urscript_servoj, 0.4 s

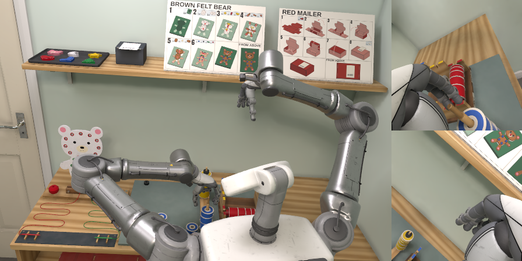R joints 123 59 -62 108 100 -102 78, 533 -90 582, 0 0 -100, 100 0 0, 104, tips 9 -10 133, 25 112 135, 6 113 135, -11 113 131. L joints 84 60 -78 129 89 -44 8, 511 33 180, -3 -2 -100, -17 99 -1, 64, tips 12 -11 134, 26 -90 135, 6 -91 136, -11 -44 71. Torso joints 652. Base. Camera -527 322 1058, 87 -19 -46, -18 -98 7
servoj([2.1493, 1.0307, -1.0826, 1.8769, 1.7369, -1.7812, 1.3595]) # right
rq_move(0) # right
set_thumb([0.009, -0.010, 0.133]) # right
set_index([0.025, 0.112, 0.135]) # right
set_middle([0.006, 0.113, 0.135]) # right
set_ring([-0.011, 0.113, 0.131]) # right
servoj([1.4702, 1.0458, -1.3632, 2.2581, 1.5607, -0.7658, 0.1424]) # left
rq_move(99) # left
set_thumb([0.012, -0.011, 0.134]) # left
set_index([0.026, -0.090, 0.135]) # left
set_middle([0.006, -0.091, 0.136]) # left
set_ring([-0.011, -0.044, 0.071]) # left
set_torso([0.652])
set_base([0.000, 0.000, 0.0000])

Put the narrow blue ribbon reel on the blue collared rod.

servoj([2.1481, 1.0313, -1.0830, 1.8780, 1.7361, -1.7804, 1.3595]) # right
set_middle([0.007, 0.113, 0.135]) # right
servoj([1.4398, 1.1452, -1.3813, 2.3095, 1.3649, -0.7516, 0.4972]) # left
rq_move(98) # left
set_base([0.000, 0.000, 0.0002])
